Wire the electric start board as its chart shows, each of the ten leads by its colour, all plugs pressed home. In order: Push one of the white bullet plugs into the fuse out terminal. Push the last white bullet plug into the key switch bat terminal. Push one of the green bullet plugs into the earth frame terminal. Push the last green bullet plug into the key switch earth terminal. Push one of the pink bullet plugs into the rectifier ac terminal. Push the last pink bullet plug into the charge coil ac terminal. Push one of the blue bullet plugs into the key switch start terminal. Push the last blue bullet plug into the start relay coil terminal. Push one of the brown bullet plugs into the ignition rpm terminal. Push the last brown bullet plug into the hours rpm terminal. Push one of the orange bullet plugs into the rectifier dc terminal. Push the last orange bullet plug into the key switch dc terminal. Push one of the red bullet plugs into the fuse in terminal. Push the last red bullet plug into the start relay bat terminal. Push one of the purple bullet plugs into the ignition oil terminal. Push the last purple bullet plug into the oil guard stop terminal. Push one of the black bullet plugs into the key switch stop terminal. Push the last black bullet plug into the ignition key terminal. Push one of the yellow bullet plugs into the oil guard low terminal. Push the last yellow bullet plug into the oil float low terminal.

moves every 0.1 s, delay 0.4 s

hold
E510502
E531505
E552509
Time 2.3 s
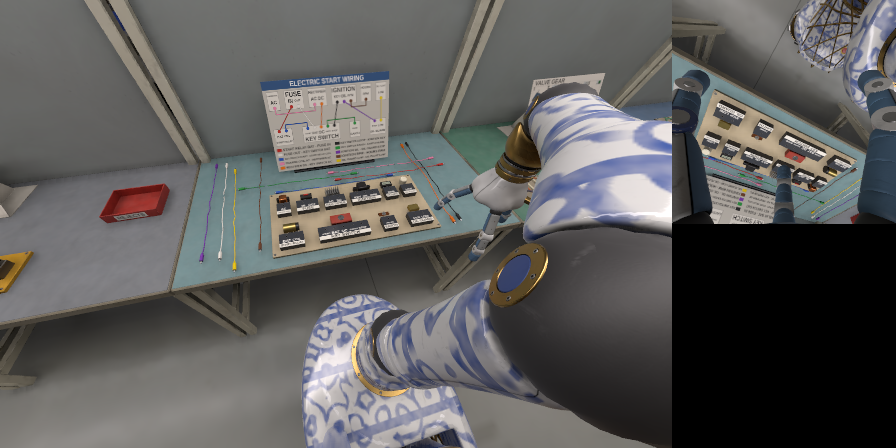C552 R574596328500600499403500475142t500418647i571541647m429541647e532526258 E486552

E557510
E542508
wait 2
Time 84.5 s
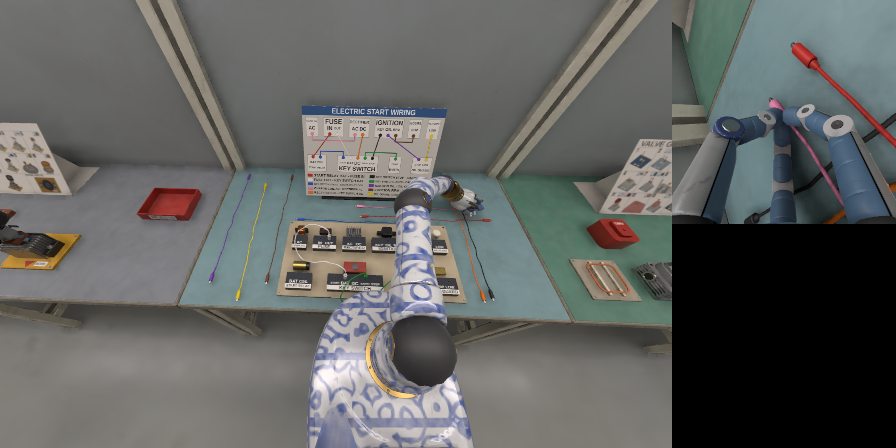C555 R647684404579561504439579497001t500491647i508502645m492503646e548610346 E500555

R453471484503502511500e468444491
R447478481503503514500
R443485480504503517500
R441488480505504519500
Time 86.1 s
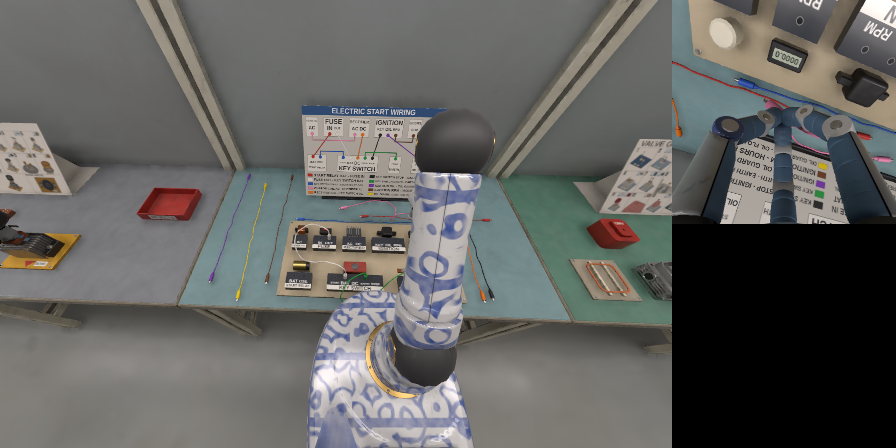C555 R564660375500599515403497523000t500490647i507501644m493502645e539541313 E500555

R440495479500504520500e501493488
R442496480500503518500
R449501482500502514500
R459507486500501510500
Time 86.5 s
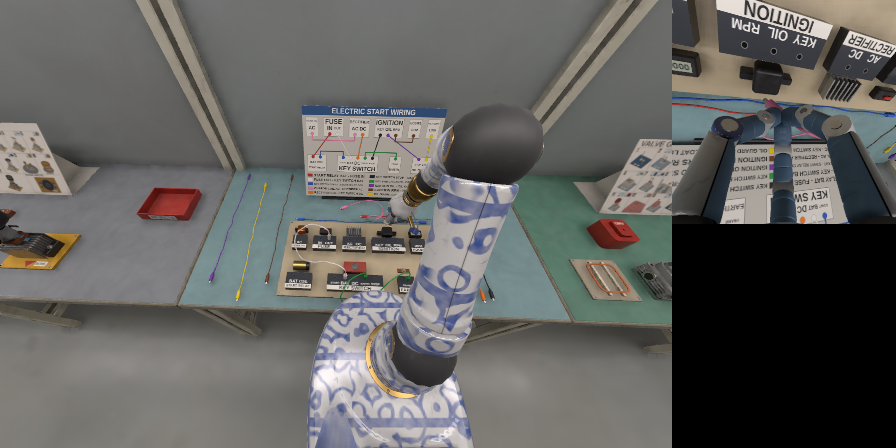C555 R538658366471594518410467529000t500490647i507501644m493502645e542536305 E500555

R476510492
R491509497
R498505499
hold
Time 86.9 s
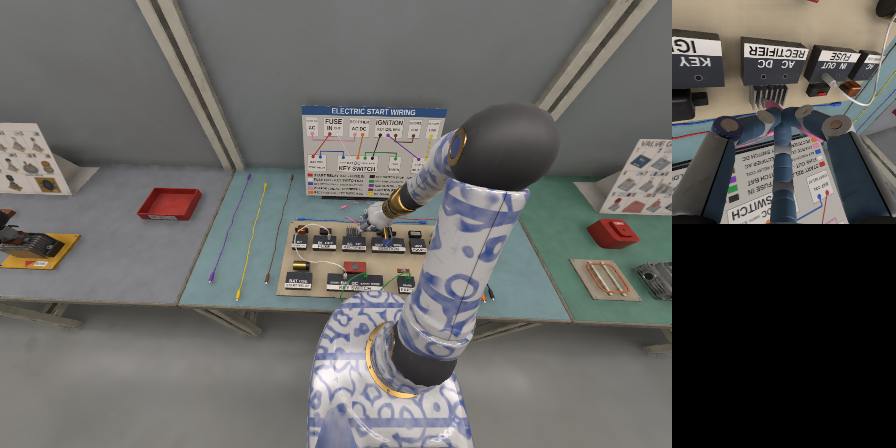C555 R515658358454586520420450532000t500490647i507501644m493502645e542534303 E500555

hold
hold
hold
R500500501
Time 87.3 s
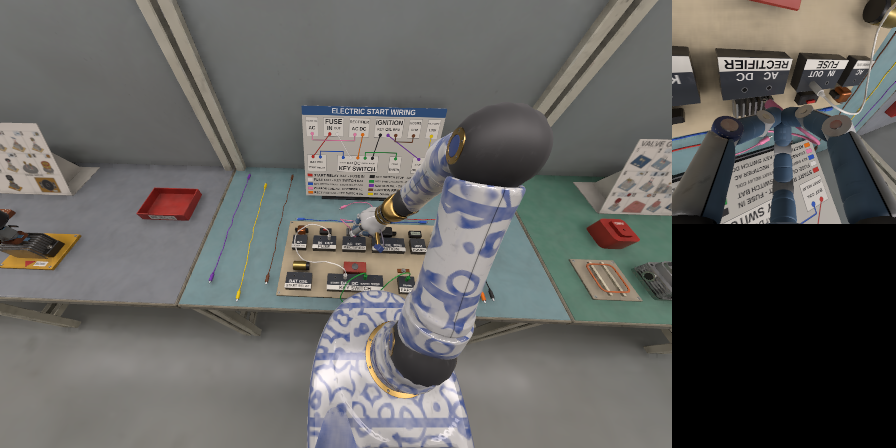C555 R514660358453586520420449532000t500490647i507501644m493502645e543536305 E500555

hold
hold
R500500500
hold
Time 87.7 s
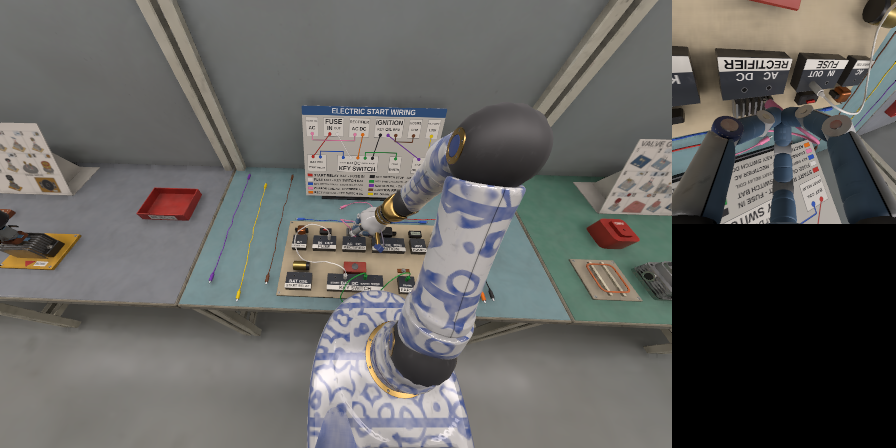C555 R514660358453586520420449532000t500490647i507501644m493502645e543536305 E500555

hold
R498504498500500502500
R495508497501500504500
R494511497502500505500
R494511497502500505500
R496508499
R497505502
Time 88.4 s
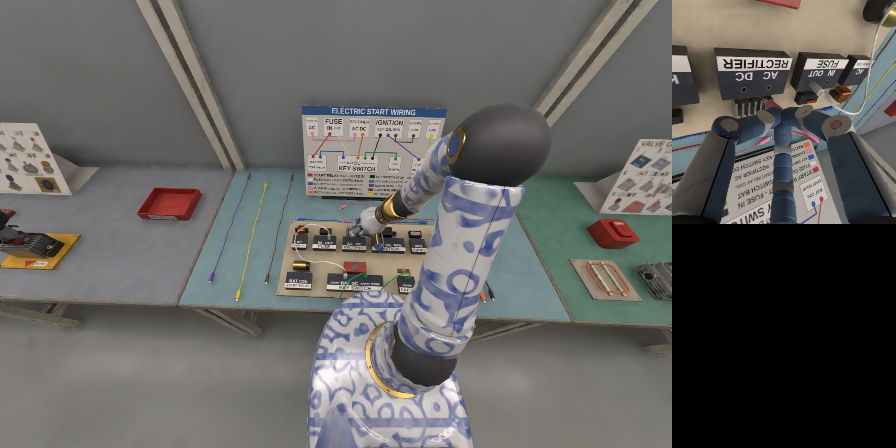C555 R513662358450584520422447532000t500490647i507501644m493502645e544537307 E500555

R498504504
R498504504
R498504504
R498504504
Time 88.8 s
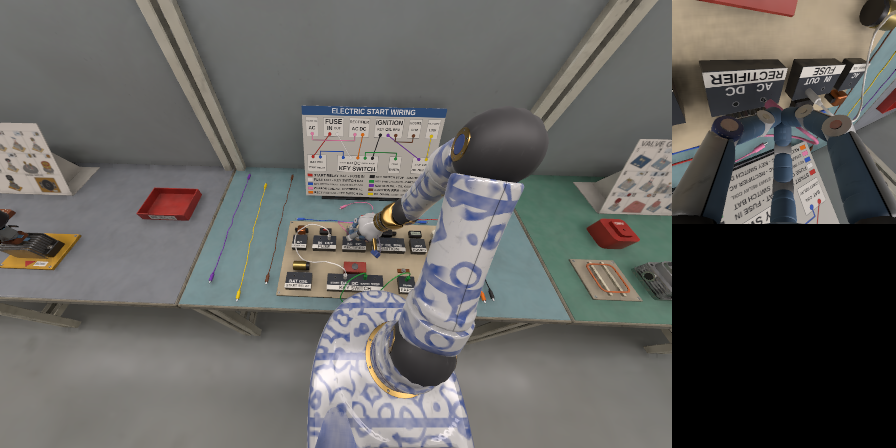C555 R511665357447582521424443531000t500490647i507501644m493502645e547540310 E500555

R498504505
R498504504
R501503502500500498500
R505502500499500496500
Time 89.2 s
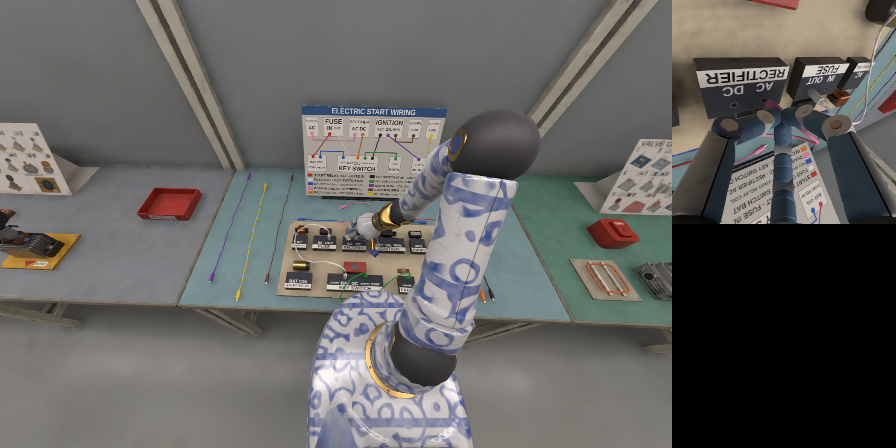C555 R510667359447582521424443531000t500490647i507501644m493502645e548542313 E500555

R508501499498500496500t500502500
R508502499498500496500
hold
Rm510495494
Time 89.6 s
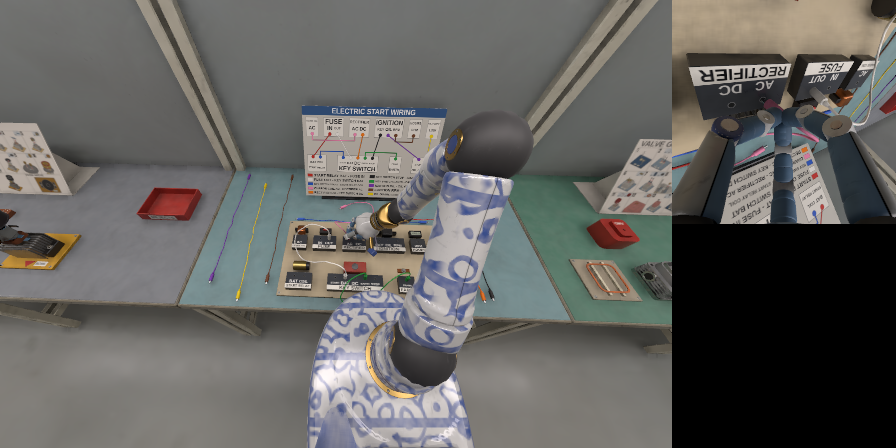C555 R509668360448583521423444531000t500490647i507502644m493503645e547542314 E500555

hold
R501501500500500499500t500501499
hold
hold
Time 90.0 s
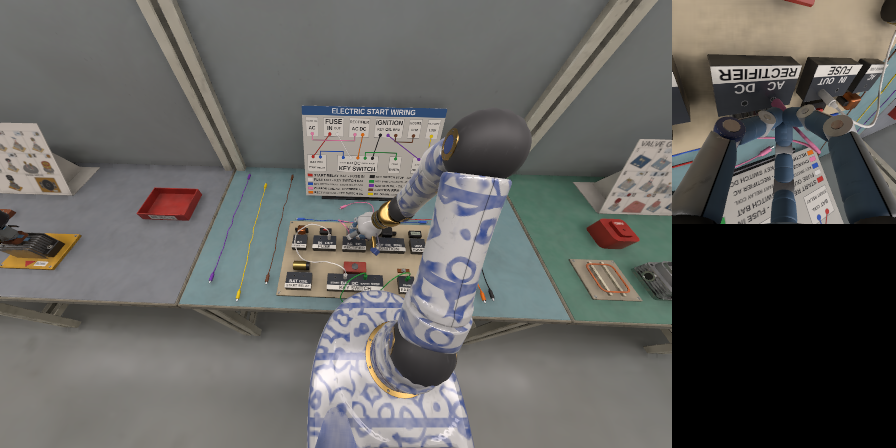C555 R512669360451585520421447532001t500491647i508502644m493504645e546541313 E500555

R500501500
hold
hold
R501505500
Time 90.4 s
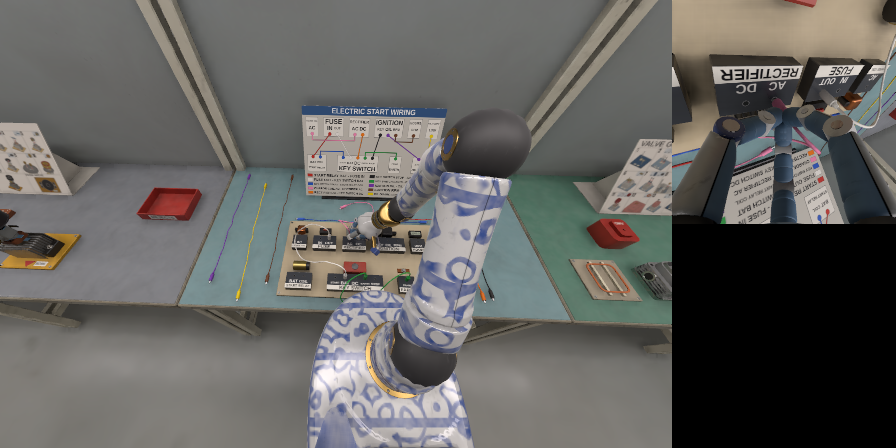C555 R512669360452585520421448532001t500491647i508502644m493503645e546541313 E500555

R502508500
R502509499
R501510500
R501508500
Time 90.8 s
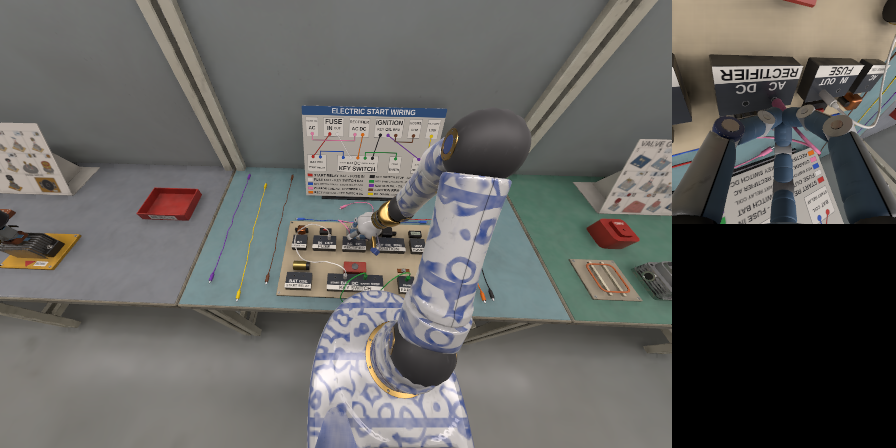C555 R512669360452585520421448532001t500491647i508502644m493503645e546542314 E500555

R501508500
Rm509495495
hold
R499504501i490494494
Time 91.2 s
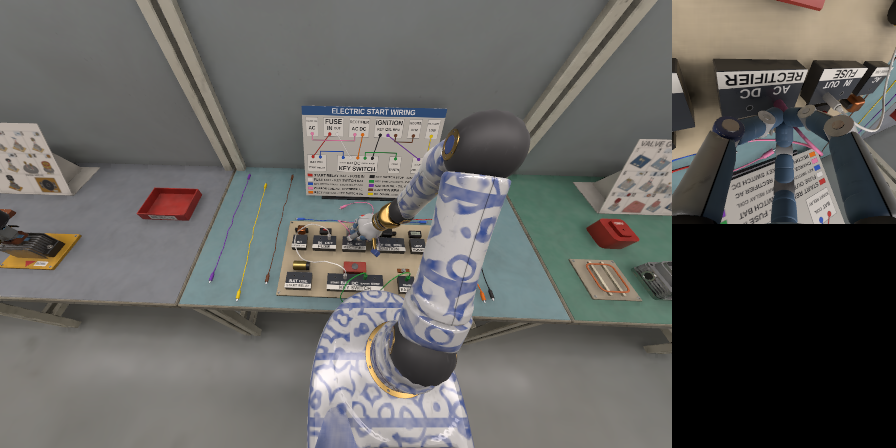C555 R513671360451585520421447532002t500491647i508504645m493505645e547543315 E500555

R498501501
R498497502
R498494501
R499494501
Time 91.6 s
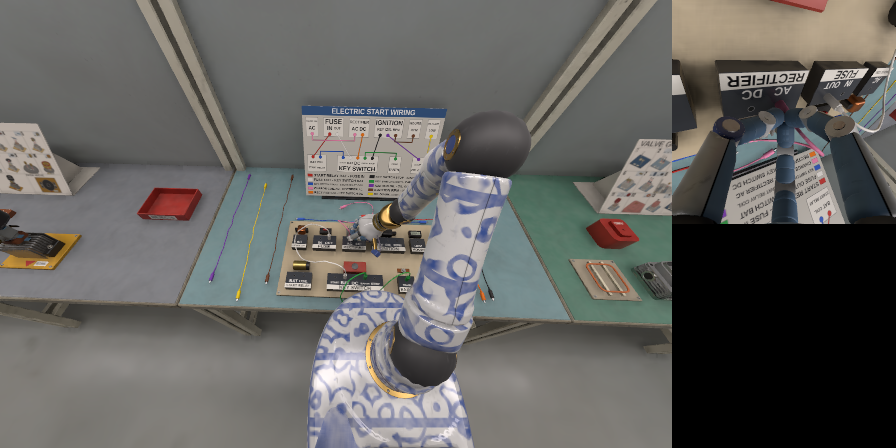C555 R513671360451585520421447532002t500492647i508504645m493506645e547543315 E500555

R500497500m508498496
hold
hold
Ri510506501m490506501
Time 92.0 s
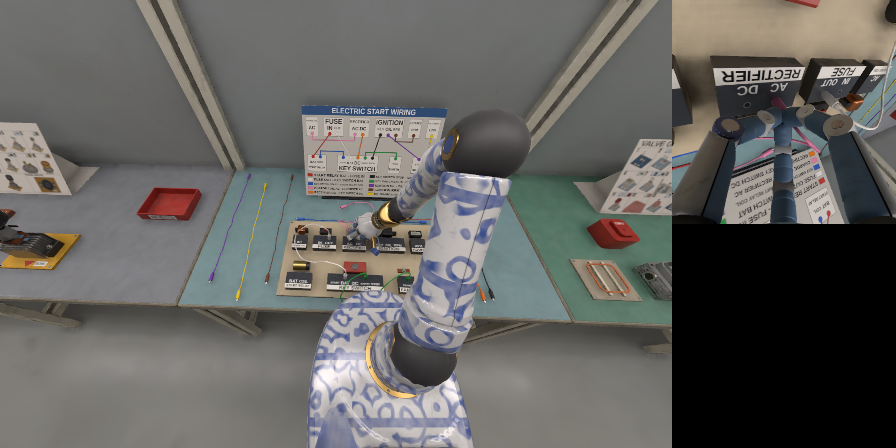C555 R512669360452585520421448532000t500491647i507501644m494503645e546541313 E500555

Ri508505500m492505500
Ri510506502m490506502
Ri502502502m497501502
Ri498500502m501500502
Rm503499501
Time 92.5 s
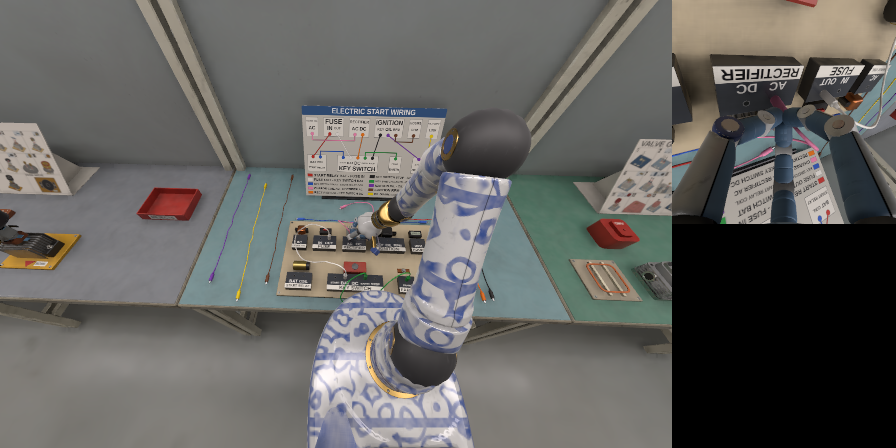C555 R512669360452585520421448532009t500492647i513506644m488507645e546541313 E500555

Rm503499500
Ri498500500
hold
hold
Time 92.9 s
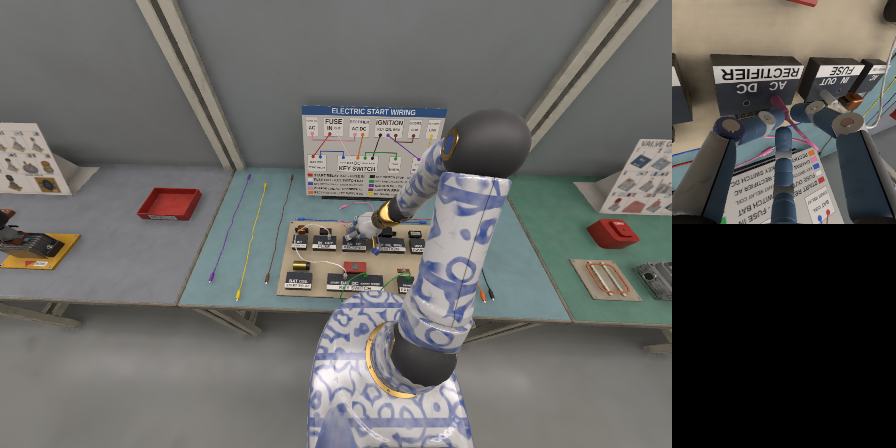C555 R512669360452585520421448532010t500492646i514507646m486508647e546541313 E500555

R501497500
R502492499
R505484499
R507479502499501500500
R507483515494508502500
R505491528488516505500
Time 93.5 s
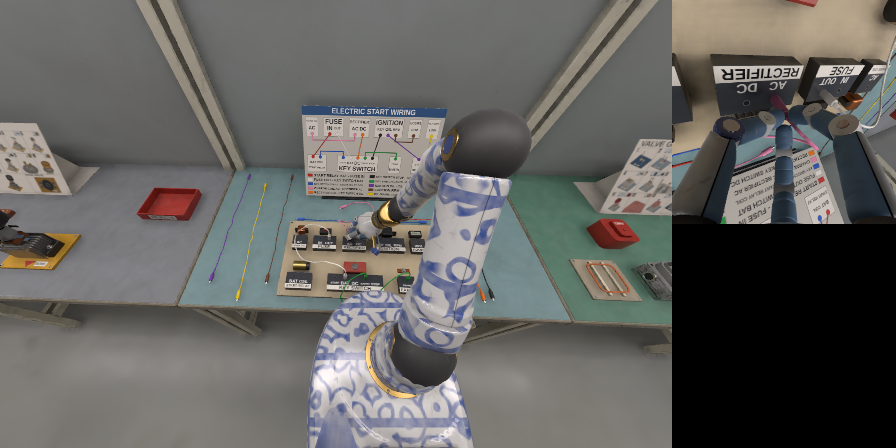C555 R512668360452585520421448532008t500492646i512507646m488507647e545540312 E500555

R502498531483523506500
R500502528481528507500
R499503524480530507500
R499504522479530507500
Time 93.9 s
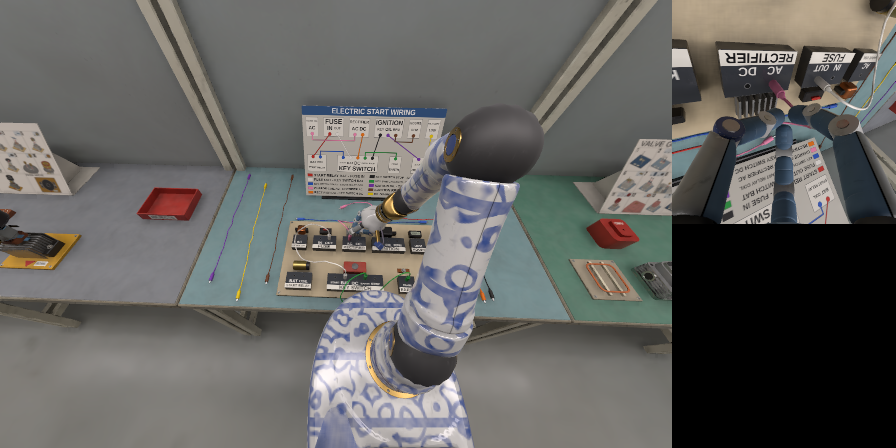C555 R515661364452586518425449541008t500492646i512507646m488507647e542539310 E500555

R499504521479530506500e487514517
R499503519479530505500
R499503519479531505500
R500504519478531505500
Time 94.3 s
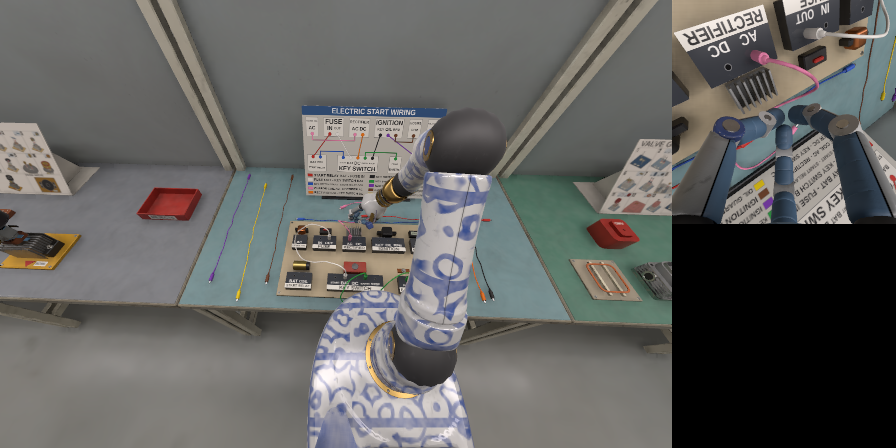C555 R515662376450585512459464584008t500492646i512507646m488507647e538545318 E500555

R500503519478530504500
R499503518479529504500
R499503518479530503500
R499504518478530503500
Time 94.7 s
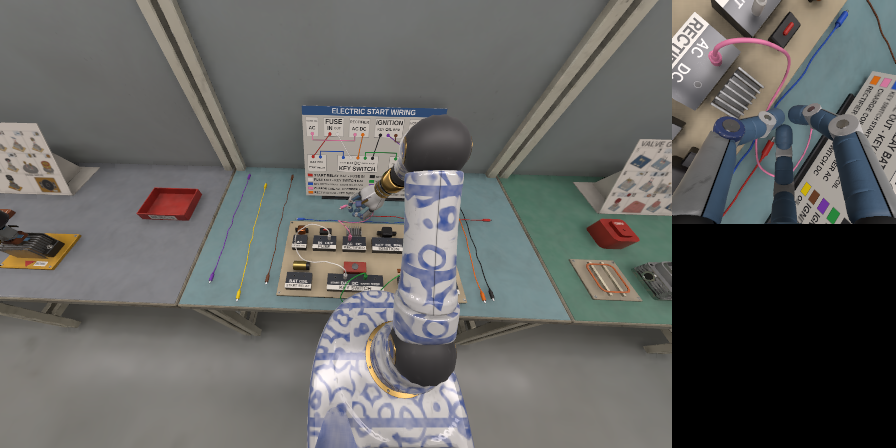C555 R514663384448585508498490599008t500492646i512507646m488507647e534551325 E500555

R499504519477530503500
R500504520478529502500
R500503521478529501500
R498504522477529501500
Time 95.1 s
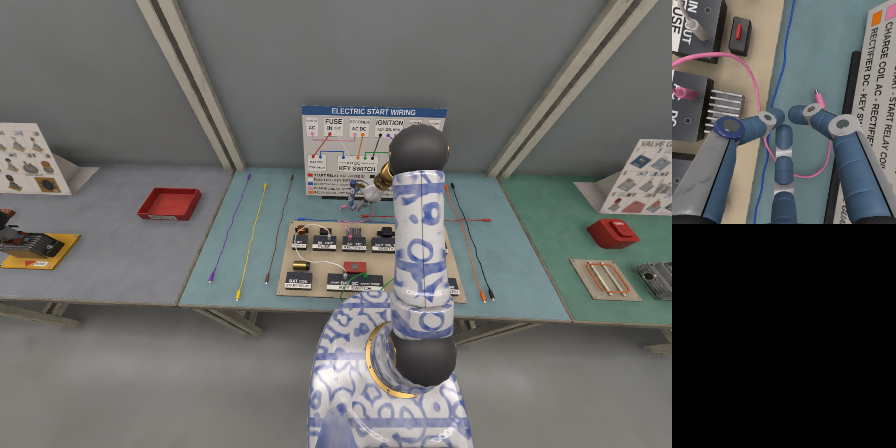C555 R514664391447585502540523589008t500492646i512507646m488507647e531559331 E500555

R498508524478529501500
R499512525479528500500
R500518519485520500500
R500522512492511500500
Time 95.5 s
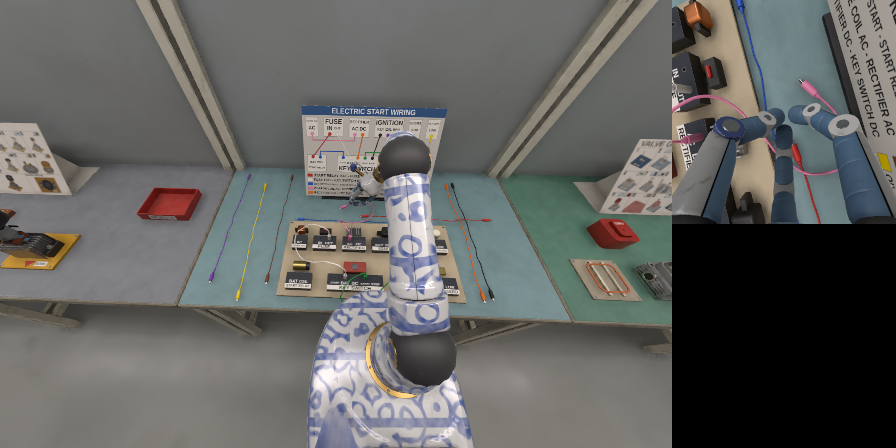C555 R514666400445583497571549552008t500492646i512507646m488507647e529570338 E500555

R500519506e500519506
R500512502
hold
hold
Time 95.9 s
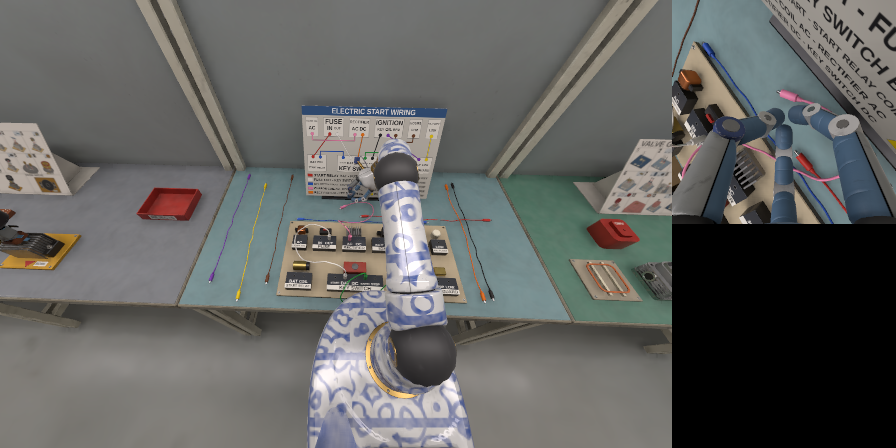C555 R513672409444582493581557511008t500492646i512507646m488507647e531585344 E500555

hold
R500500500
Rt500495500
hold
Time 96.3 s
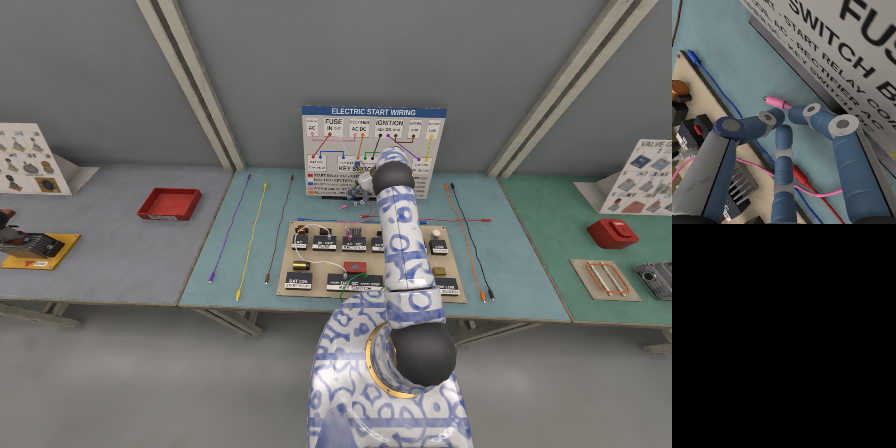C555 R513677410443582493582557509008t500492646i512507646m488507647e530587344 E500555

hold
Rt500498500
hold
hold
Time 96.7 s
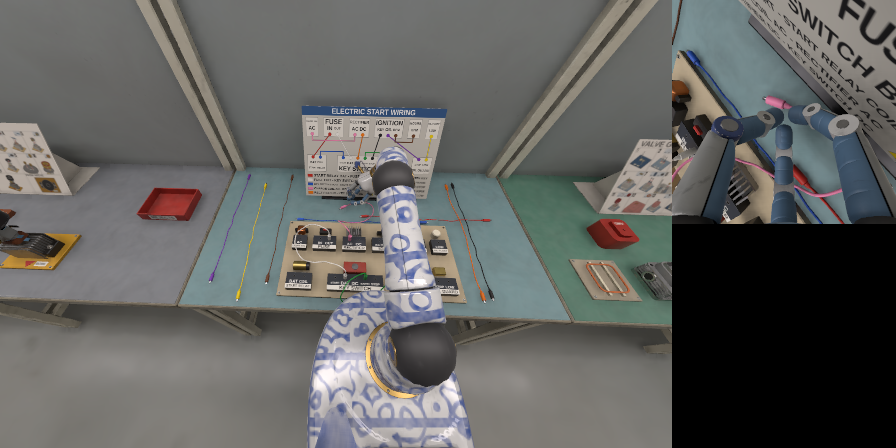C555 R513677410443582493582557509010t500488646i512507646m488507647e531587344 E500555

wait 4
R498501499
R496503499
R493507498
R490511497500501500500
R489512496
R490512497
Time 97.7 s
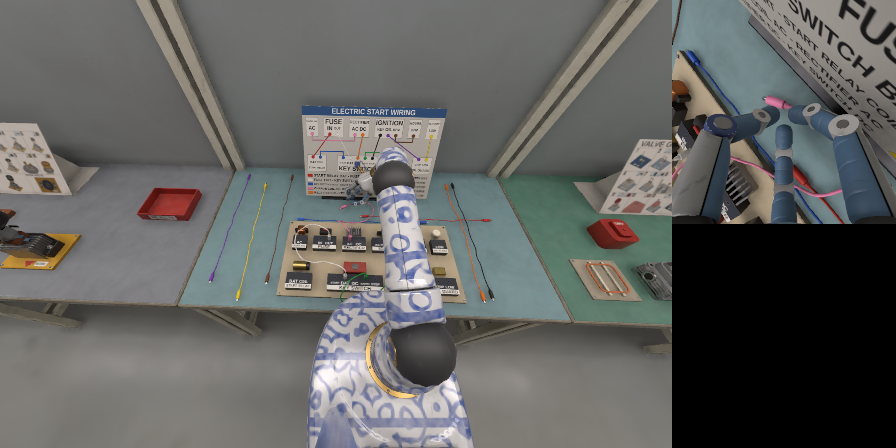C555 R513677410443582493582557509011t500486646i512507646m488507647e530587344 E500555

R494511498
R497510499
R499507499
R499506500i500502501m500502501
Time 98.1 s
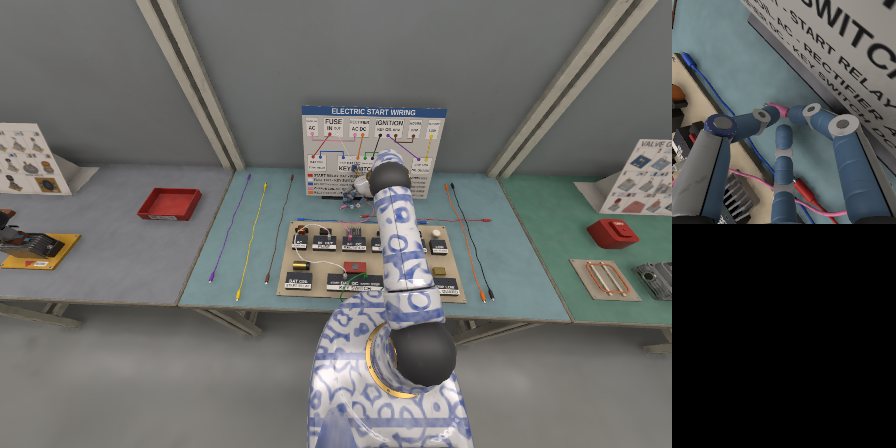C555 R509682408443582494582557508011t500486646i512507646m488507647e528589345 E500555

Ri500504502m499505502
Ri500507503m499508503
R498504499500500500500t500501500i500510504m499510504
Ri501512504m498513504
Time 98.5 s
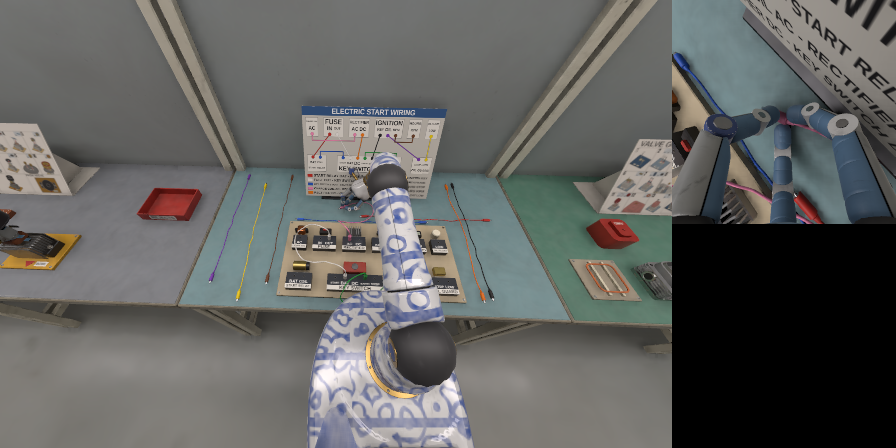C555 R508685408443582494582557508009t500486646i512504645m489504645e528590345 E500555

Ri502513504m498514504
hold
Ri492495496m509495496
R500508500i485490490m516490490
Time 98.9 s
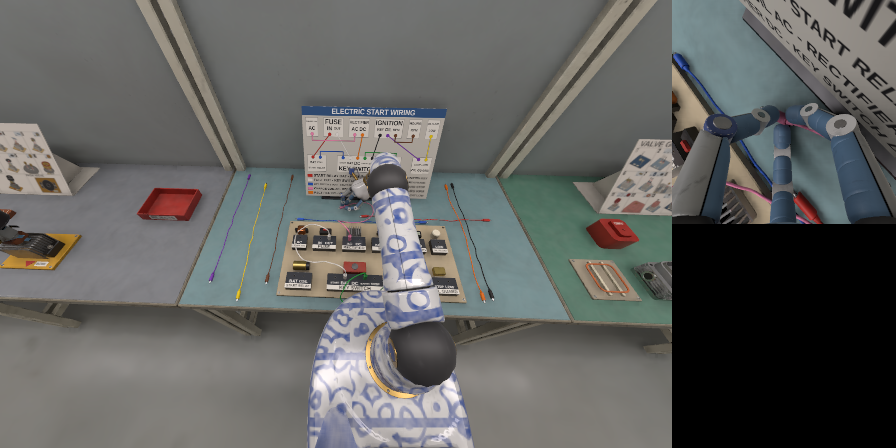C555 R507684409443582494581557509009t500487646i511506647m489505647e527589345 E500555

hold
Ri487496493m514496492
Ri488498494
Rt500504499i489498494m513496493
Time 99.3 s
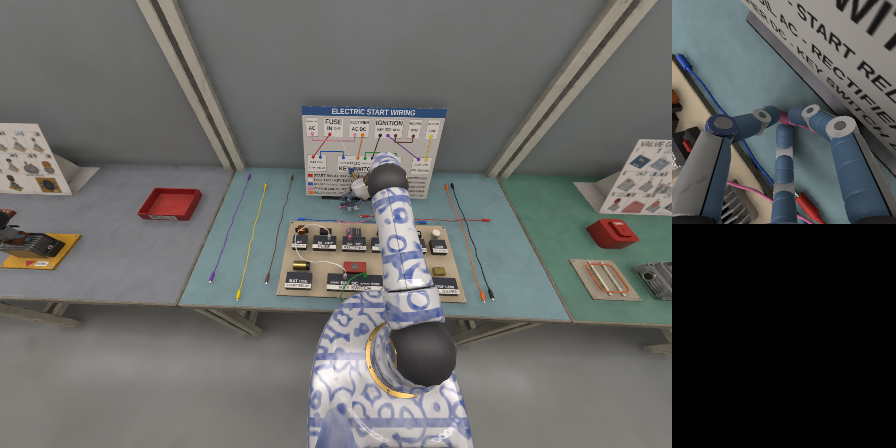C555 R507685408443582494581557509007t500486647i509503646m490503646e528590345 E500555

Rt500505499i489497494m512495493
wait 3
R498500499
R498496499
R499488500t500501499i490497494
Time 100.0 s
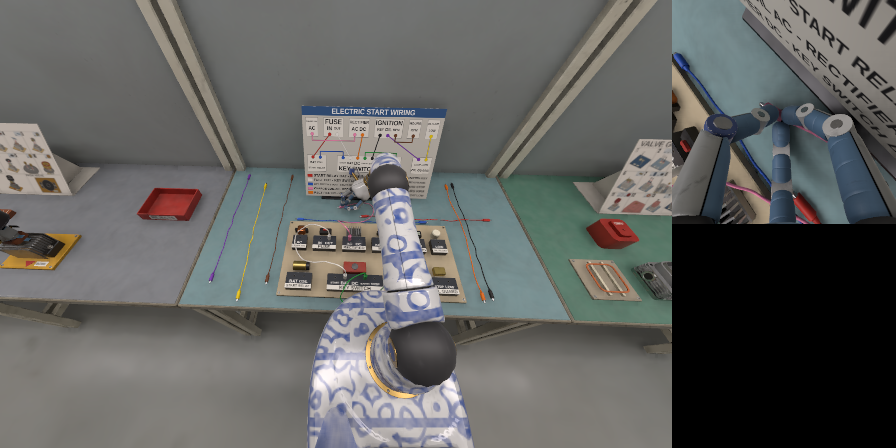C555 R508685408442582494581558508005t500485647i508501644m491501645e528590345 E500555

R501481500t500499499i489496494m512495493
R501482500t500499498i489495492m512494491
R500488500i488496492m513494491
R500494500
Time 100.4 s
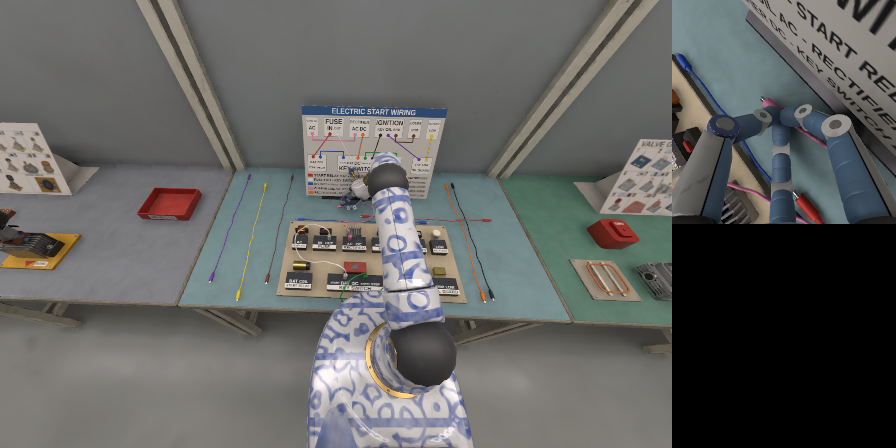C555 R507682408443582494581557508002t500487647i507500644m493500644e528588344 E500555

Rt500504499i487497492
hold
hold
hold
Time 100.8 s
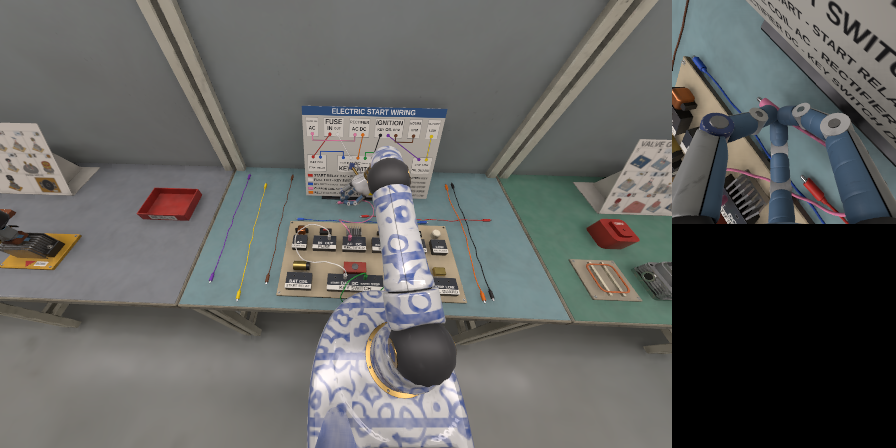C555 R507677408443582494582557509005t500484646i508497643m493498643e527584343 E500555

R496495496
R492488492502499499500
R483480485507496495500
R476475477511493490500e465452472
